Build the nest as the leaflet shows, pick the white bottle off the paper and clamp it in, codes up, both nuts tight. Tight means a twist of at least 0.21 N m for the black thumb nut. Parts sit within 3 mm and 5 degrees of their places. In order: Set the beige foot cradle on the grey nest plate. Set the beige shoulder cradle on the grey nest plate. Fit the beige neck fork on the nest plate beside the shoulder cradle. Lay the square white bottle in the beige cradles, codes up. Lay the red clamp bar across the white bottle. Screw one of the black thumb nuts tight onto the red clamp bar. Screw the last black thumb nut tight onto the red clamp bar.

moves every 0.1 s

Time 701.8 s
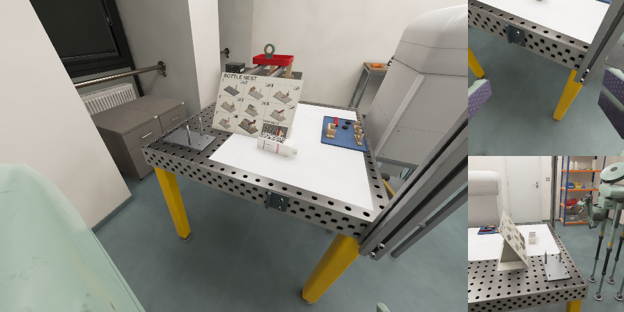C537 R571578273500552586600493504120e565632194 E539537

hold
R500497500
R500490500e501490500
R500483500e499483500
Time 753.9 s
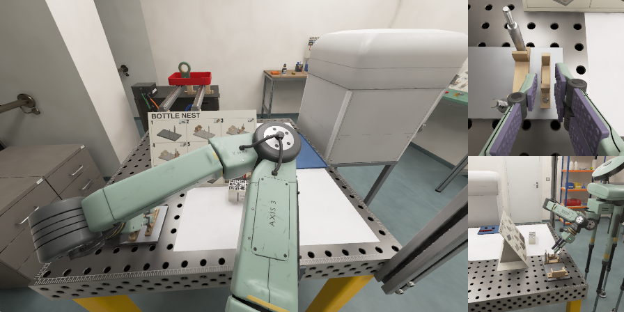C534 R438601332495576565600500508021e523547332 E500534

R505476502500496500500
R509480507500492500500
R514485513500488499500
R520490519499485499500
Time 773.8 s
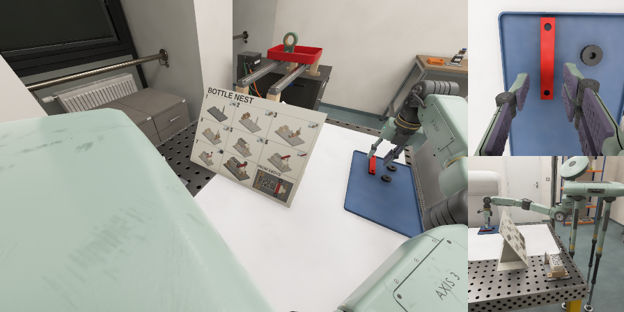C541 R636605375507599512585500448040e595561287 E552541

R502513502
R502518502
R502517501
R501513501
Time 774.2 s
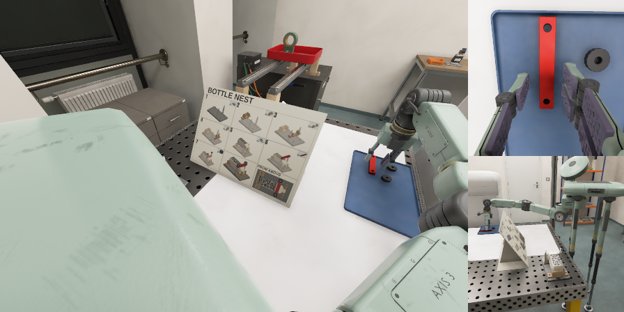C542 R637611376507599512586500448040e595564287 E552541

R501511501
R500506500
hold
hold
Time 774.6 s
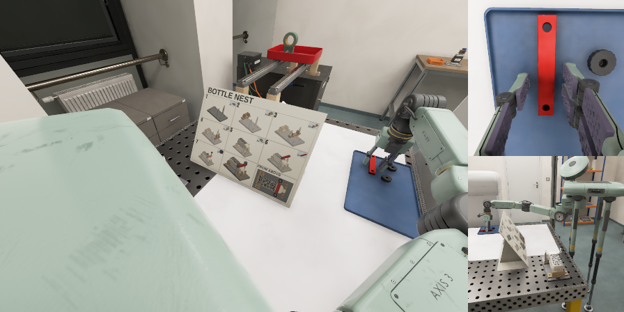C542 R637614376507599512585500448040e596566287 E552541

hold
R500500500500500500471
hold
hold
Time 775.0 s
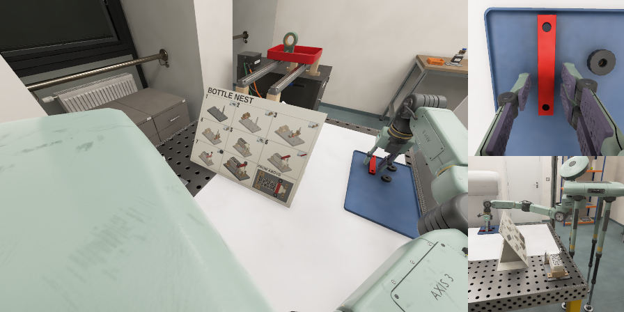C541 R637614376507599512585500448034e596566287 E552541

hold
hold
hold
hold
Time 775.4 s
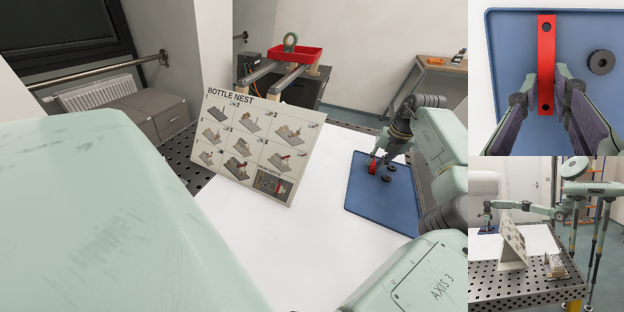C541 R637614376507599512585500448020e596566287 E552541

hold
R500499500
R500491500
R499482500
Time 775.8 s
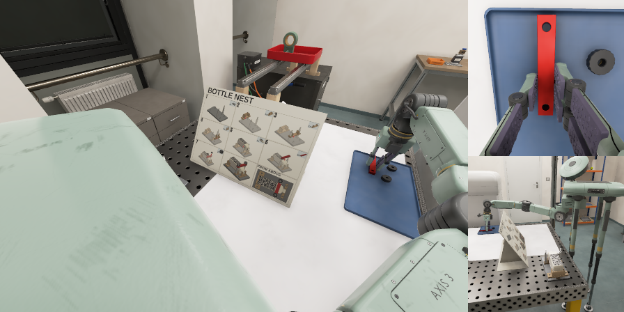C542 R637614376507599512585500448019e595565287 E552541

R497476498500501500500
R494475496500503500500
R484475488499506500500
R473474481499510500500
